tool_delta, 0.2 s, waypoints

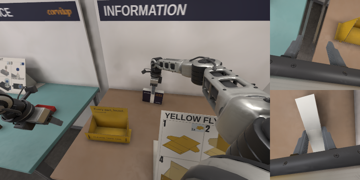R 133 411 590, 0 100 0, 28 0 96, 32. L -354 353 272, 2 92 40, 100 1 -7, 59. Base. Camera 514, 0 56 83, 100 0 0

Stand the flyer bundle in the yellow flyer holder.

R501497479500500500468 L500500500 B500500500
